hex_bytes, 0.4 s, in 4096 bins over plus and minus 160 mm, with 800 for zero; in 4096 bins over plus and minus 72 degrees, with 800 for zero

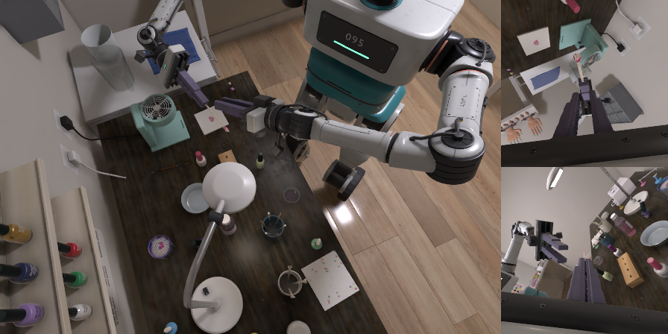R -169 758 545, 63 22 -74, -48 86 -16, 1. L -105 721 510, -79 35 50, -61 -45 -65, 20. Base. Camera 994, -4 91 40, 100 4 0

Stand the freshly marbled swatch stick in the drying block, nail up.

800800800800800800FFF8CF7F3898800800800D81800800800
